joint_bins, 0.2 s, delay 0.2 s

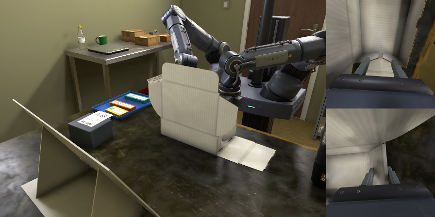R joints 9 50 34 92 -71 50 58, 577 -104 50, 35 1 -94, 2 -100 -1, 38. L joints 13 58 51 75 -61 81 -44, 563 108 82, 1 0 -100, -100 -2 -1, 63. Torso joints 539. Base. Camera 1314 444 515, -70 -58 -42, -63 77 -1

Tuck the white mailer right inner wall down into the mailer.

129 126 121 135 106 117 148 70 128 128 128 128 128 128 128 148 128 128 128 128
